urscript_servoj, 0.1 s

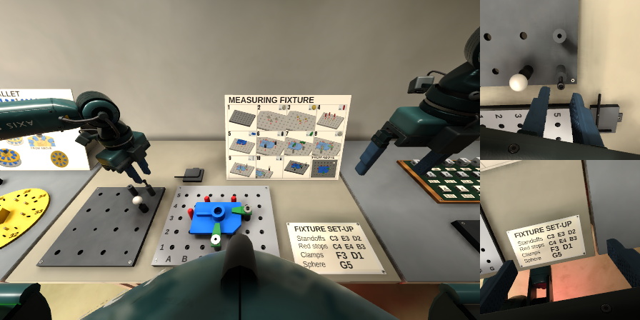R joints 111 75 -86 125 -71 106 -127, 332 -306 243, 0 0 -100, 0 -100 0, 110. L joints 112 62 -117 111 -82 79 -59, 424 292 114, 0 -1 -100, 97 -26 0, 26. Torso joints 396. Base. Head 0 44. Camera 111 0 478, 72 0 -69, 0 -100 0
servoj([1.9447, 1.3017, -1.5061, 2.1747, -1.2430, 1.8582, -2.2184]) # right
rq_move(0) # right
servoj([1.9523, 1.0749, -2.0375, 1.9319, -1.4393, 1.3847, -1.0306]) # left
rq_move(196) # left
set_torso([0.396])
set_base([0.000, 0.000, 0.0000])
set_head([-0.0002, 0.7671])

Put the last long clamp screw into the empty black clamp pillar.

servoj([1.9435, 1.3029, -1.5070, 2.1763, -1.2447, 1.8568, -2.2187]) # right
servoj([1.9342, 1.0860, -2.0364, 1.9256, -1.4575, 1.3788, -1.0489]) # left
